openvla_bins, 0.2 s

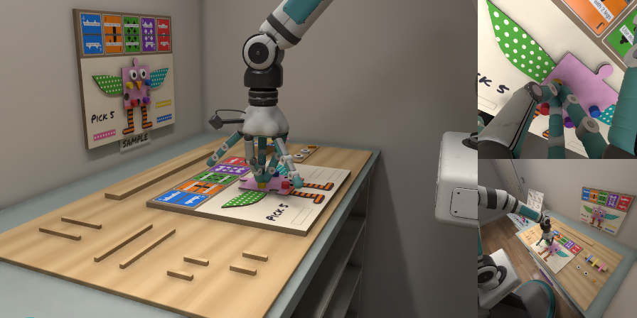R 49 33 927, 0 96 27, 64 -21 74, 0, tips 0 -8 148, 113 -37 129, 6 4 150, -6 4 150, -112 -36 130. Base. Camera 336, 0 -96 -27

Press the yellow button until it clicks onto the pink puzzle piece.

129 134 129 129 128 129 0 128 131 126 124 129 132 126 125 127 130 126 126 131 129 131 128 128 128
